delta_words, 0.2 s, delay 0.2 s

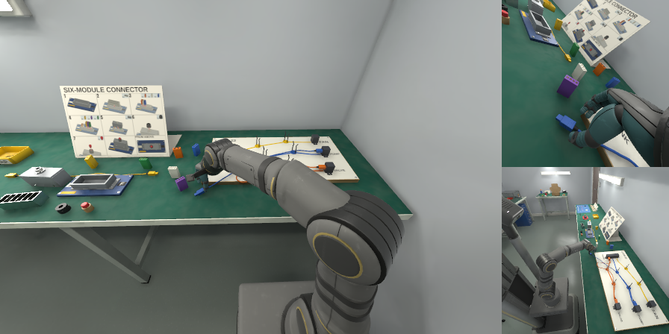R -168 436 399, -14 98 -11, -53 2 85, 36, tips 13 15 105, 18 63 105, 4 64 105. Base. Camera 475, 0 66 75, 100 0 0

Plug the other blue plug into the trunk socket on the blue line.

R left 12 down 25 near 8 tipaway 9 cw 2 tipright 13 close 20t501510498i500493499m500495500 B500500500
